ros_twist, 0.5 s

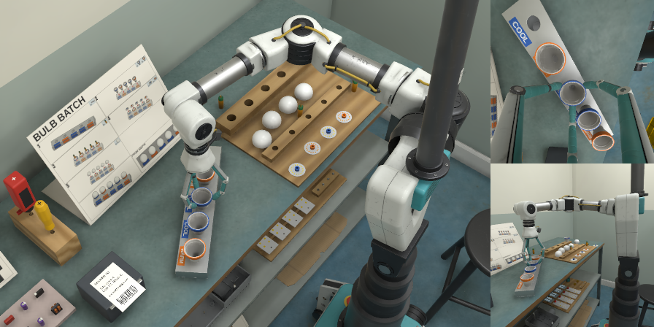R 501 152 75, 0 0 -100, -88 48 0, 51, tips 0 -30 199, 27 16 199, -28 17 199. Base. Camera -160 900 1488, 35 -50 -79, -82 -57 0

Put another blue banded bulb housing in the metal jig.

twist: {linear: {x: 0.001, y: 0.000, z: -0.001}, angular: {x: 0.00, y: 0.00, z: 0.00}}
gripper: {position: 0.061}
thumb: {thumb_x: 0.000, thumb_y: -0.025, thumb_z: 0.002}
index: {index_x: 0.025, index_y: 0.013, index_z: 0.003}
middle: {middle_x: -0.025, middle_y: 0.013, middle_z: 0.003}
cmd_vel: {linear: {x: 0.000, y: 0.000}, angular: {z: 0.000}}
